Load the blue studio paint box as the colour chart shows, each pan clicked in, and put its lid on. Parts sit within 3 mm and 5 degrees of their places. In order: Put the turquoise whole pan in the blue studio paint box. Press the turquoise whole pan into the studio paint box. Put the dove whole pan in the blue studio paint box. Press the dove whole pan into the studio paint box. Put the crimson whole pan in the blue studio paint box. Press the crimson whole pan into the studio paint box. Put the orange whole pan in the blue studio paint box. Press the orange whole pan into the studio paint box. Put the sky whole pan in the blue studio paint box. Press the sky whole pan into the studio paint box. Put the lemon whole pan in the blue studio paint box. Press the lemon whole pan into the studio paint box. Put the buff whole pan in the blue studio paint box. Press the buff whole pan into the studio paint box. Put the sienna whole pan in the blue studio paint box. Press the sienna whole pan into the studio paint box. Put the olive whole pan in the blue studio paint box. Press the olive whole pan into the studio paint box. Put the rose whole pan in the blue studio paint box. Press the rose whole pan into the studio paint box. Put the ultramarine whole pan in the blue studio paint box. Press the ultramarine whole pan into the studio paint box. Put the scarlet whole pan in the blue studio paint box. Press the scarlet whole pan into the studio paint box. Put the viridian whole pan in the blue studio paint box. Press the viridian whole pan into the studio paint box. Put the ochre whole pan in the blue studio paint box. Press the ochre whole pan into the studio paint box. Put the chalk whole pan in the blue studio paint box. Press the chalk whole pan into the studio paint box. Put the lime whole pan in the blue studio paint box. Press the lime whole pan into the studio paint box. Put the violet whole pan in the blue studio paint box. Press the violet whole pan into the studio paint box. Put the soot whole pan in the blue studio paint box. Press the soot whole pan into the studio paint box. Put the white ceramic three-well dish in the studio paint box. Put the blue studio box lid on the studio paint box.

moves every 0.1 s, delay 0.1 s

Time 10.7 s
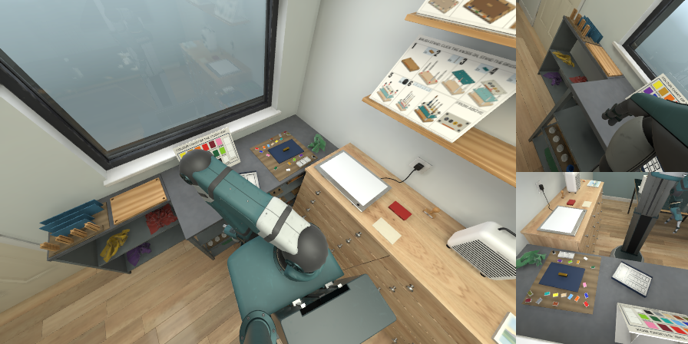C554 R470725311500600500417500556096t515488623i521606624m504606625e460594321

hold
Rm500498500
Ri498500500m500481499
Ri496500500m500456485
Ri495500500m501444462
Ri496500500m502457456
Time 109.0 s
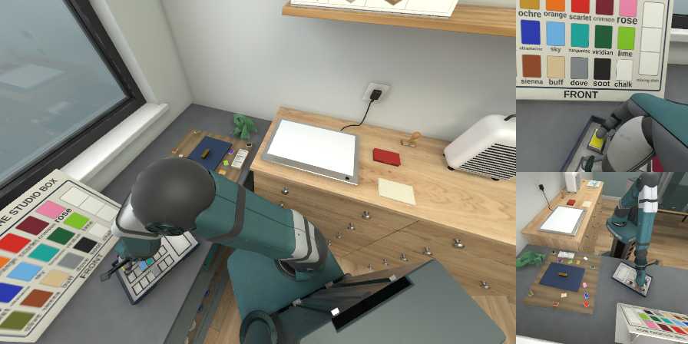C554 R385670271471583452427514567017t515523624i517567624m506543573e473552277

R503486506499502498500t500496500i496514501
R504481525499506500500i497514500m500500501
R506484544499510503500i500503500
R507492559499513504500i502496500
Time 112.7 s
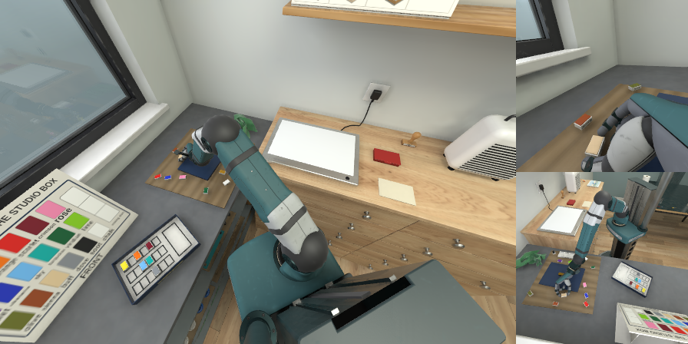C554 R400674401425566503504500600021t516522624i515573625m506543574e479574330

hold
Rt499506500
Ri500496500
Ri500498500
Rt499503499i500497499m500500498
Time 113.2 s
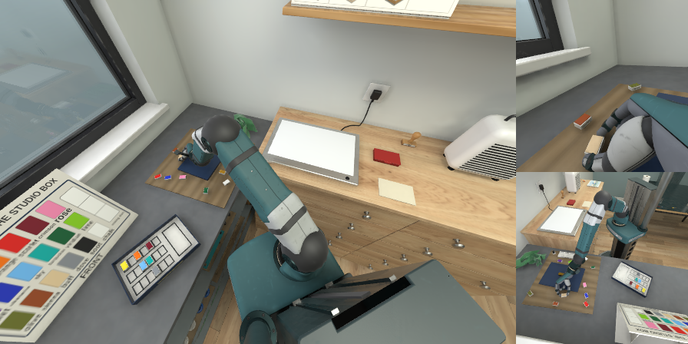C554 R400674401425566503504500600015t516526625i515569625m506543574e479574330

R500499500m500500497
R500494500t500505499i500496500m500500497
R500487500i500496500m500500497
R500483500m500500497
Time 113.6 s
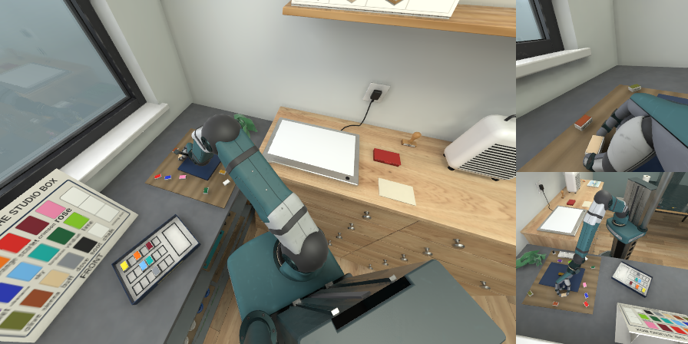C554 R400672401425566503504500600014t515527624i515569626m506543571e479573329

R500483500
R500490500
R500496500
hold
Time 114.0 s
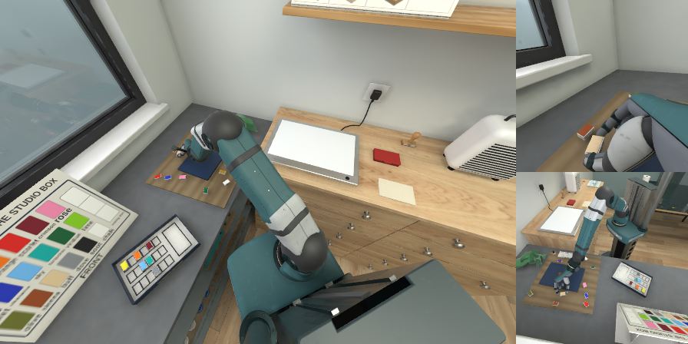C554 R400667401425566503504500600014t515527624i515568626m506543569e480570328

hold
R501495490500499500500
R502491478500498500500
R503491461500496501500
R503495447500494501500
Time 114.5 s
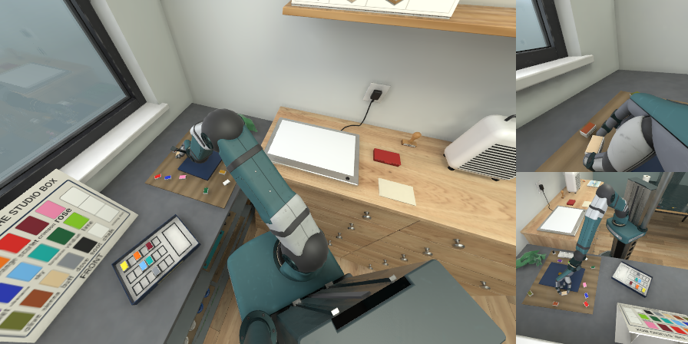C554 R400666397425566502502500600014t515527624i515568626m506543569e481567326

R503498438500493501500
R503499435500492501500
R503500433500492501500t501505499i501495499m500500499
R503501433500491501500t501506499i501493499m500501498
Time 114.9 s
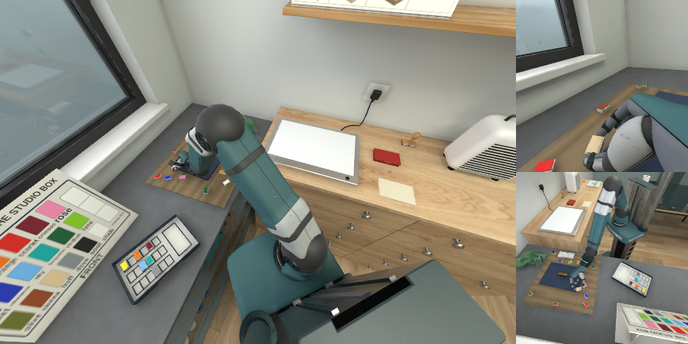C554 R402664371424564494492500600014t515527624i515568626m506543569e482557314

R503501432499490501500t501507498i501492498
R503501432499490500500m500501498
R502500432499489501500m500500498
R502500432500488501500
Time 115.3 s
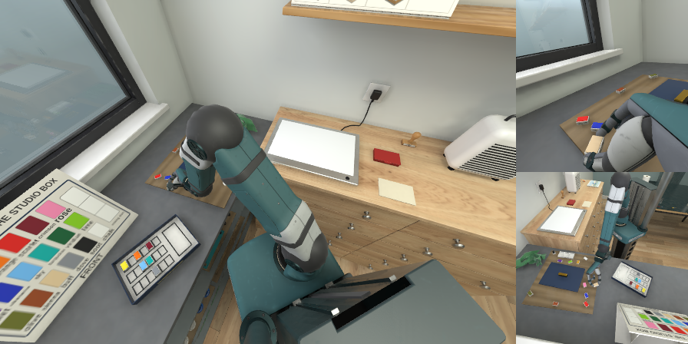C554 R404664344425564484479500598014t516527624i515567625m506545566e481552305

R502500431500488501500
R502500431499487501500
R502500431499487501500
R502501431499486501500
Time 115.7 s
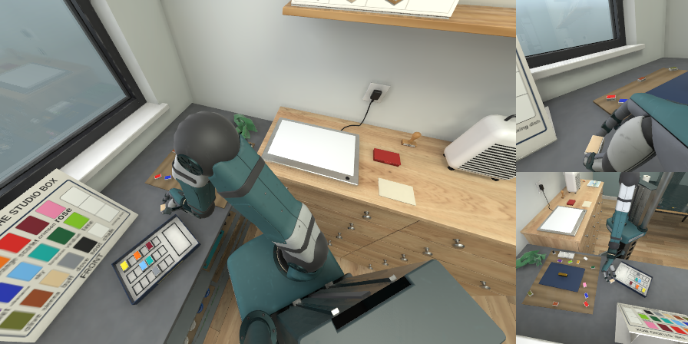C554 R406664317427563472464500593014t516527624i515567625m506544565e480549295

R502501431499486501500
R502501432499485501500
R503500432499485501500
R503501433499485501500
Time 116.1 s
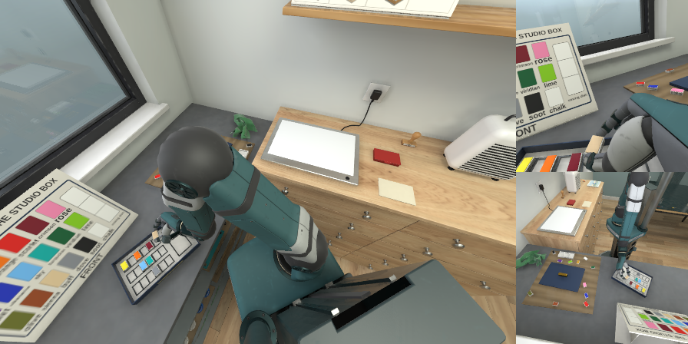C554 R407664294432562460448500586014t516527624i515567625m506544565e479549287

R502503441499487500500
R501505452499489500500
R501510467499492500500
R501515479500495501500
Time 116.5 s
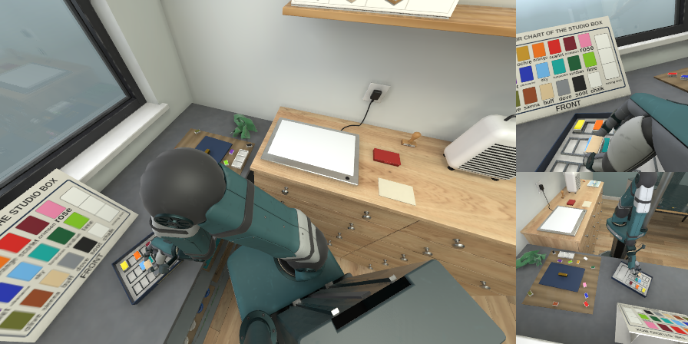C554 R408665271441561448434500575014t516527624i515567625m506544565e477549278

R500512489t500505499i500495499
Ri500496499m500500501
Rm500500502
hold
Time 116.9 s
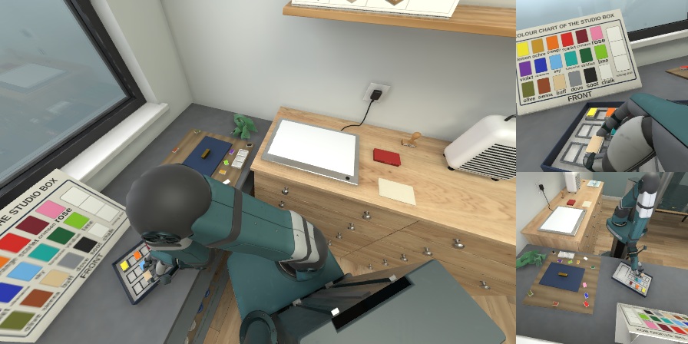C554 R409670266442561445431500572014t516527624i515568625m506544565e472553276

R500501499m500500502
R500505500500500499500
R500509500501499499500
R500510500
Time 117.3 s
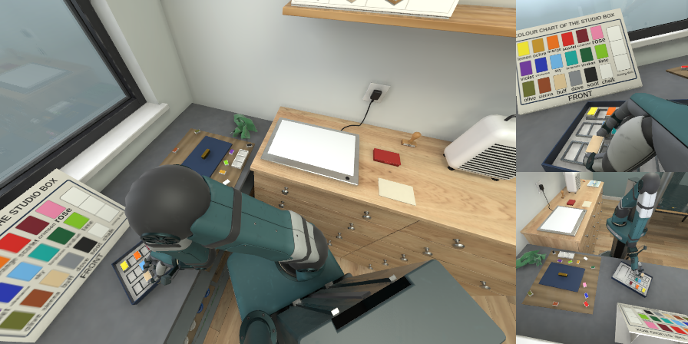C554 R409671266443561445431500572014t516527624i515568625m506544567e471554275

R500507500
R500504500500500499500
Rt498502500i501494499
hold
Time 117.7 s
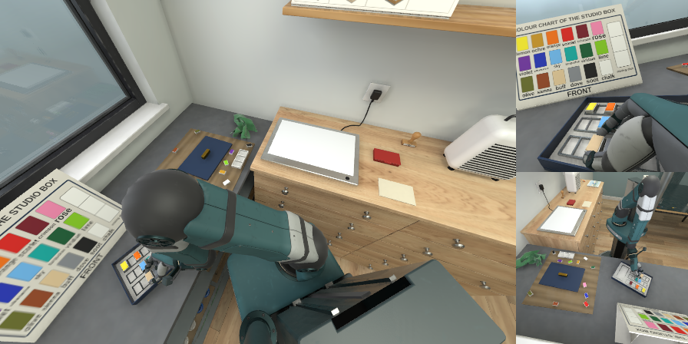C554 R408673265444562445430500572013t517528624i515569625m506544568e469556275

Rt497503500i501492499
Rt498502500i501494499
R500501501t499501500i500498500
Rt500499500i500501500
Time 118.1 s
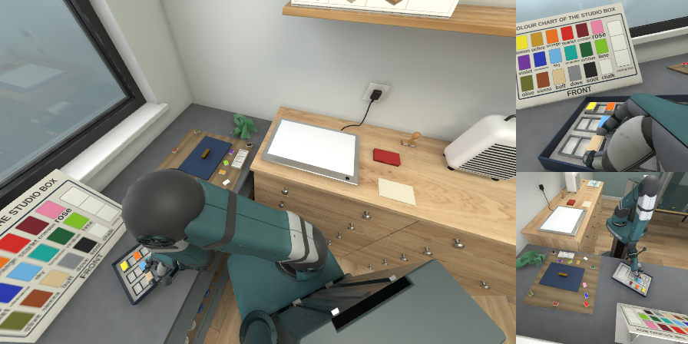C554 R408673265444562445430500571013t517528625i515569626m506544568e470555275

Rt500497500i500503500
hold
hold
Rt500496500i500499500
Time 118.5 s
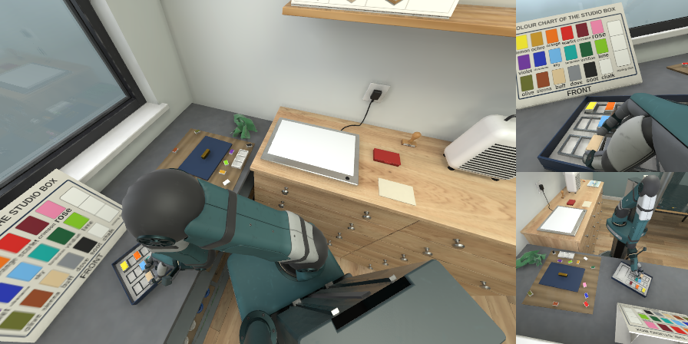C554 R408673265444562445430500572014t518529624i515572626m506544568e470555275

Rt500495500i500499500
Rt499494500
hold
Rt499493501
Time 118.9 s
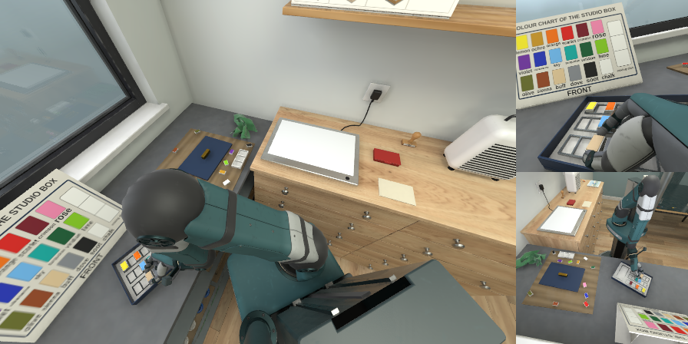C554 R408673265444562445430500571014t518529624i515572626m506544568e470555275

Rt499492501
R500499501
R501491499500500497500t498491501
R504484497500499493500
